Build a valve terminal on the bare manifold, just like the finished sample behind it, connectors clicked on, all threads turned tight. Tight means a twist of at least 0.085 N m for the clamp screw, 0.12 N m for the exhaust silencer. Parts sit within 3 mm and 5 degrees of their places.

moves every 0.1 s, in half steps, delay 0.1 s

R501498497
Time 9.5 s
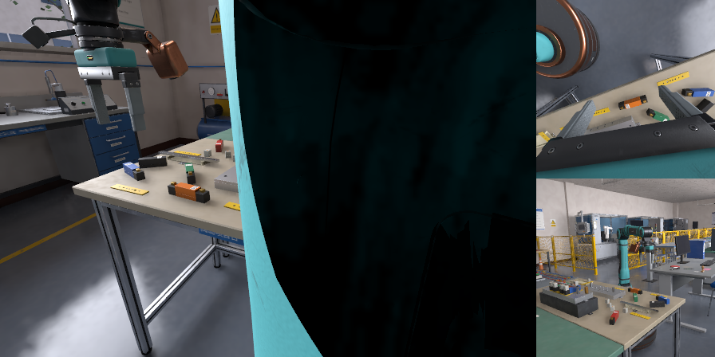C523 R434523366500600500414500551110

B500504502
B499514505
B498528511
B497542516
B496553521
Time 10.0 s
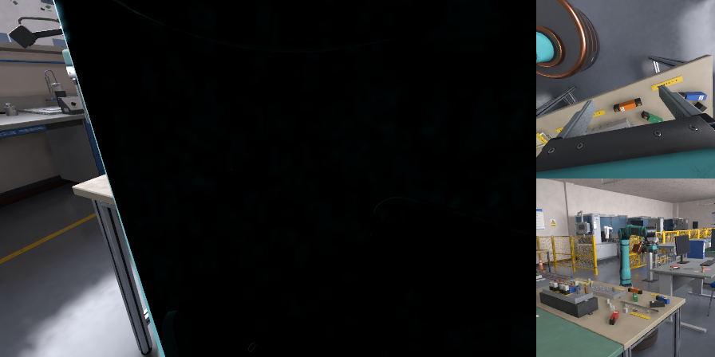C523 R422523368500600500412500548110

B495561524
B495565526
B495566526
B495564525
B495557522
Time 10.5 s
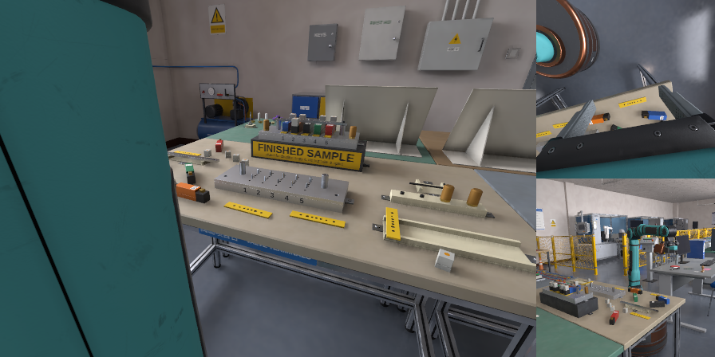C523 R382524373500600500409500541110

B497547518
B498534514
B499521508
hold
hold
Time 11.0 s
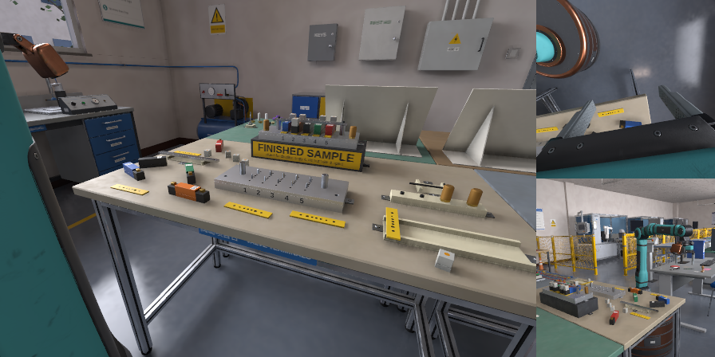C523 R363523374500600500407500537110

hold
hold
hold
hold
hold
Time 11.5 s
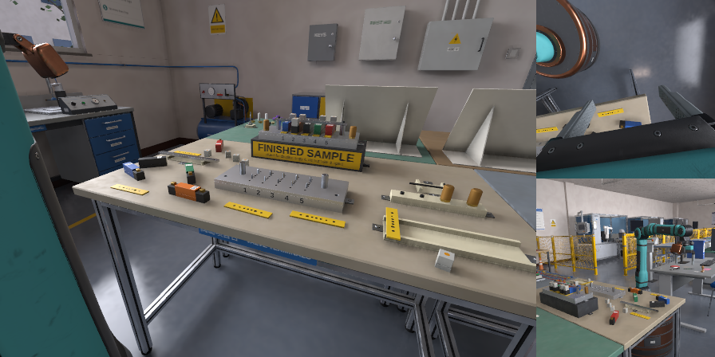C523 R363523374500600500407500537110

E493500
E471499
E441498
E418498
E414498
E434498
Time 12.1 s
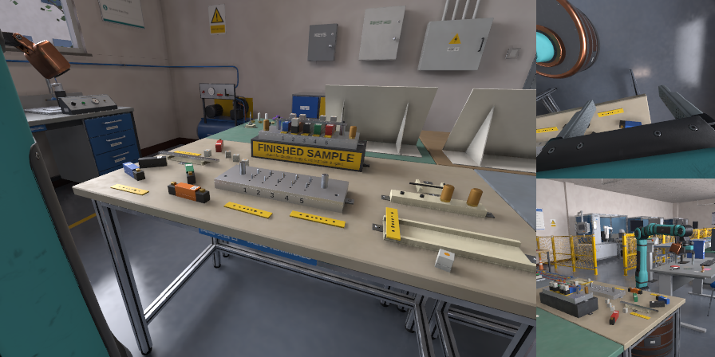C523 R363523374500600500407500537110

hold
hold
hold
hold
hold
hold
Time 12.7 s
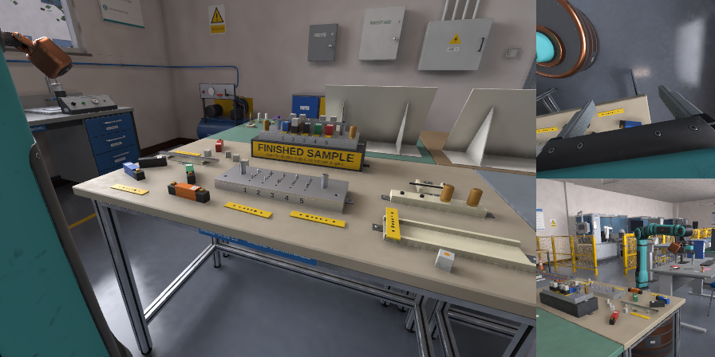C523 R363523374500600500407500537110

hold
E506511
E519536
E537571
E555605
E568631
E575643
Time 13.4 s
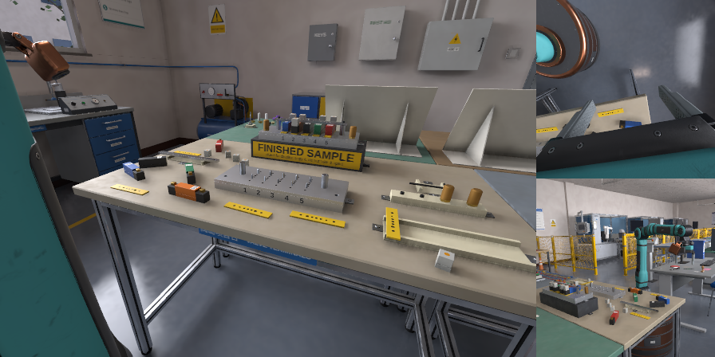C523 R363523374500600500407500537110

E573639
E562619
E545586
hold
hold
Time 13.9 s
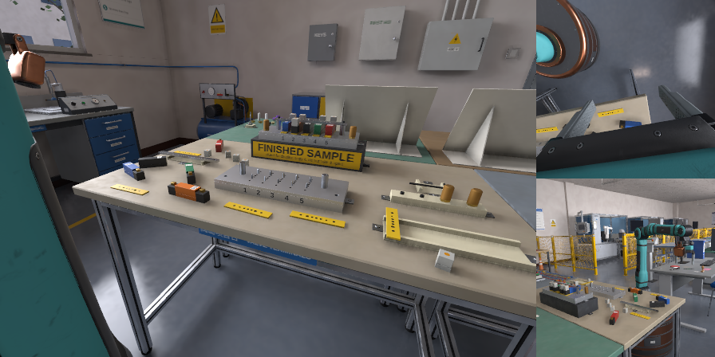C523 R363523374500600500407500537110

hold
hold
hold
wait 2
R518482502
R539468506
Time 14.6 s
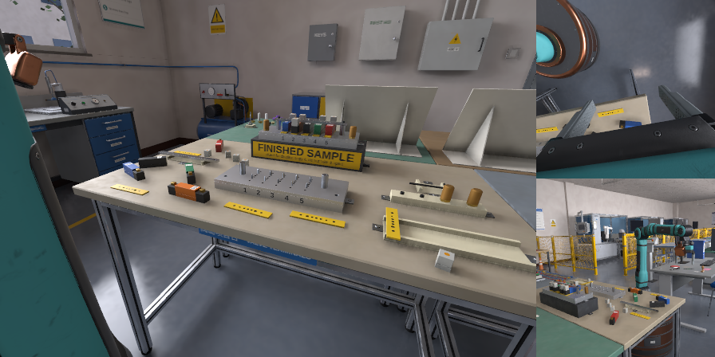C523 R363523374500600500407500537110

R579466514
R610476521
R631488528
R637492530500500500460
R638496529502500499460
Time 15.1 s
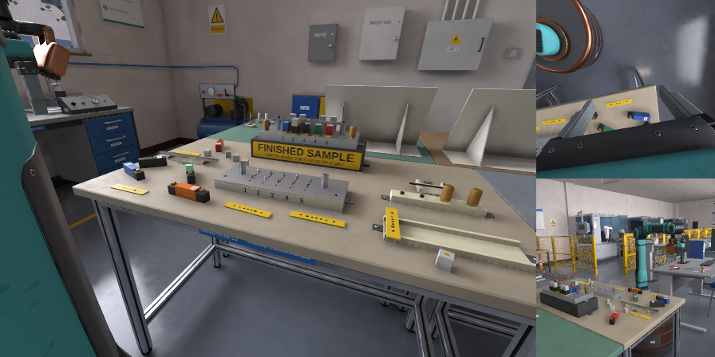C523 R383518379499600500407500537110

R640498528502500499460
R640498528501500497460
R641498530501500497477
R639498531
R641498530
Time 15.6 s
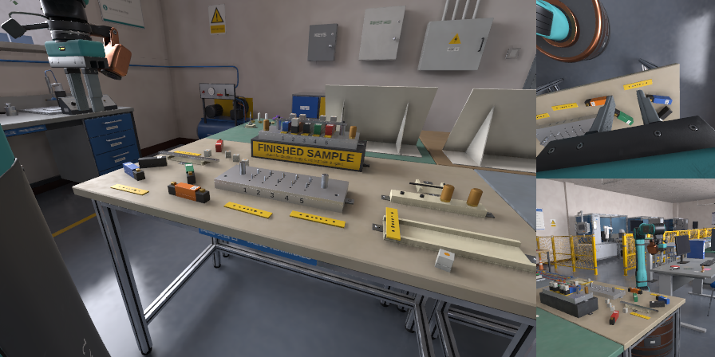C523 R414518386499600499407500537038

R641498530
R641496530
R641496530
R641498530
R641498530
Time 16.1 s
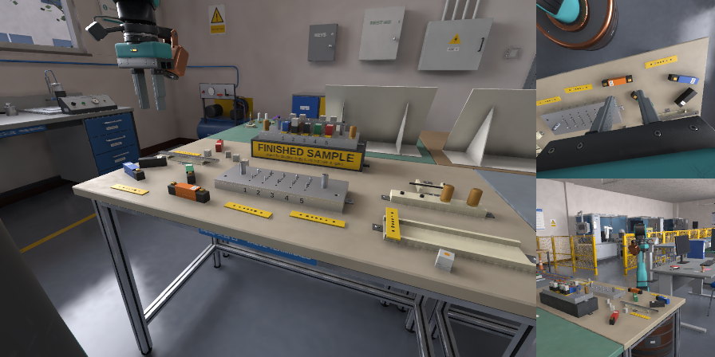C523 R445518393499600500407499537038

R639498531
R635498530
R625502528
R604510523
R579514516
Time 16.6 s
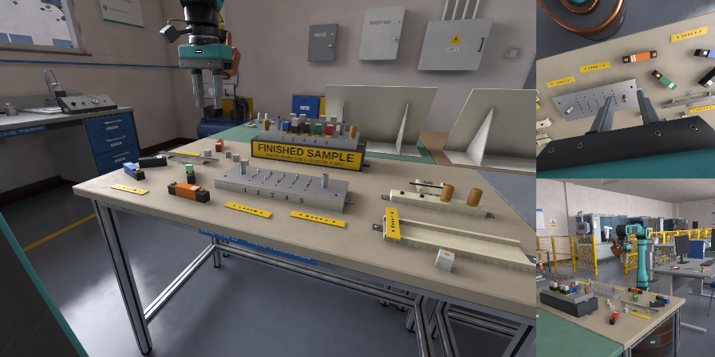C523 R475519399499600500407499537038

R547512509
hold
hold
R499498498
hold
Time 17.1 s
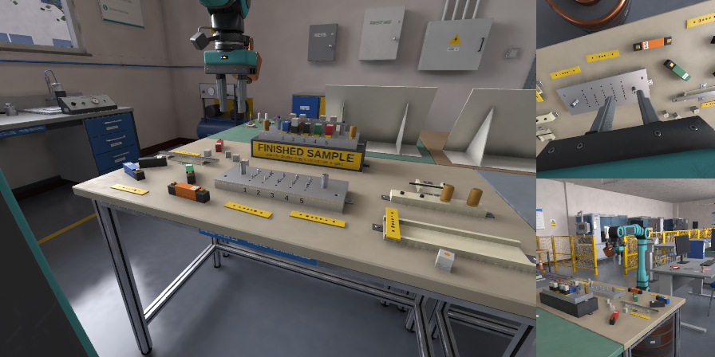C523 R483521401500600500407500537038

hold
hold
R499496498
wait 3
R485498517500504500500
R471498540500512500500
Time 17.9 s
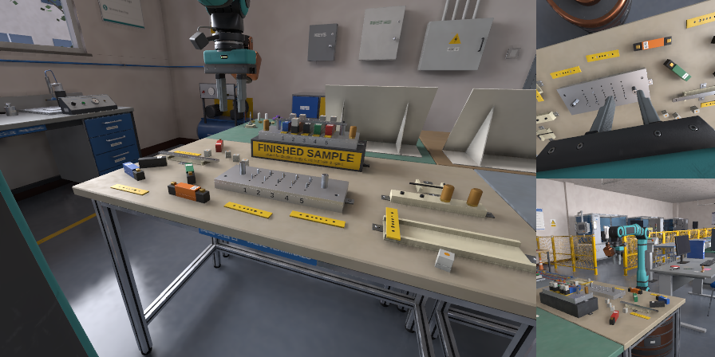C523 R483521401500600500407500537038

R449498570500524500500
R434500591500534500500
R423500603501542502500
R420502608501548502500
R419504608501550502500
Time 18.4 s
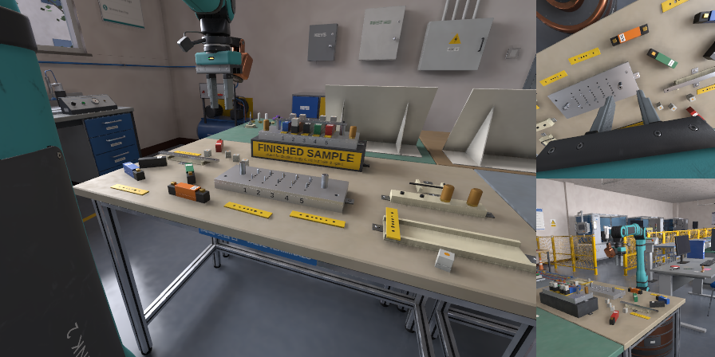C523 R470521419500600500418500557038

R420508610500552500500
R418512610500552500500
R420514609501552501500
R422518609502550501500
R424522608502550501500
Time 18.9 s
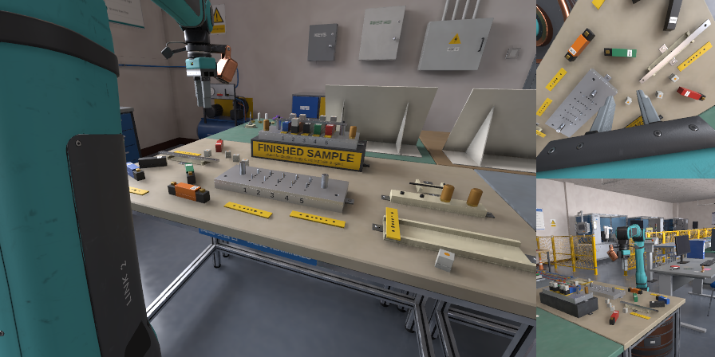C523 R452523444500600500447500585038

R423530606502550501500
R423534605502552501500
R424542602502552501500
R429550600500552500500
R432564594500550500500
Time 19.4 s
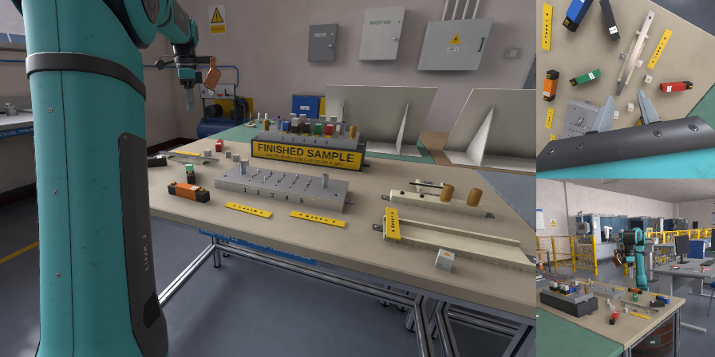C523 R434531468500600500484500599038

R437574589502550502500
R445590578502550502500
R452600566502548502500
R465606546500542500500
R477600531500534500500
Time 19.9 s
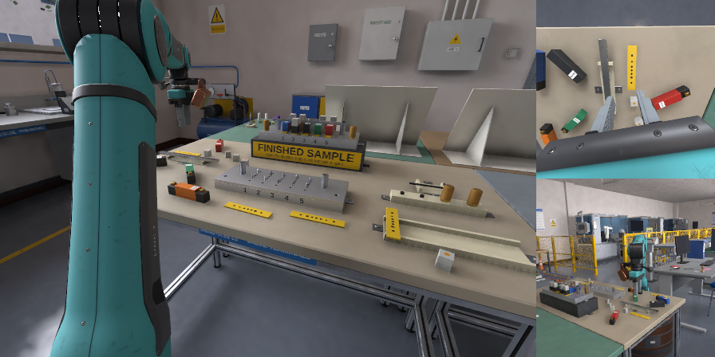C523 R421551487500600500522500597038

R489582513500524500500
R495560506503514501500
R500532500503506501500
R501512497
hold
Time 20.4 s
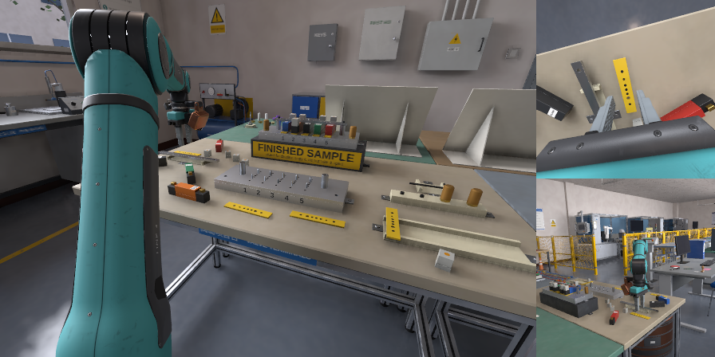C523 R419566490500600500536500593038

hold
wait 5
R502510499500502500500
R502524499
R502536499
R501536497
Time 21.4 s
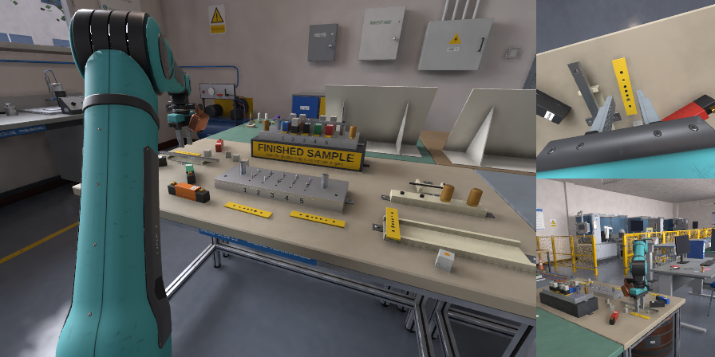C523 R419569490500600500537500593038

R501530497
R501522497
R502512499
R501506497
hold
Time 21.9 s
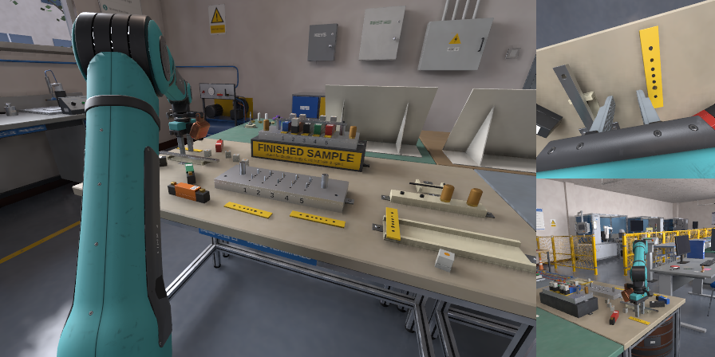C523 R419576490500600500537500593038

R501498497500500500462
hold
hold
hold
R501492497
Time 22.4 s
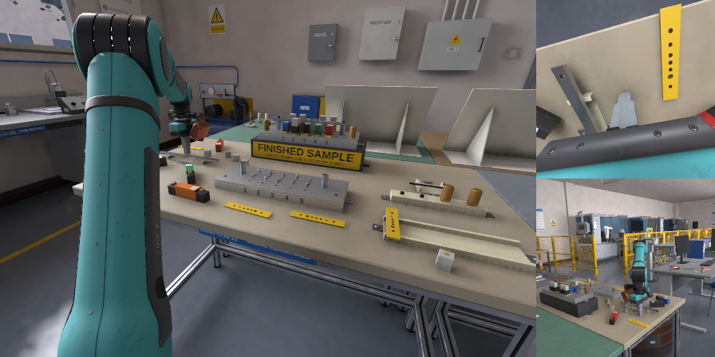C523 R419576490500600500537500593000

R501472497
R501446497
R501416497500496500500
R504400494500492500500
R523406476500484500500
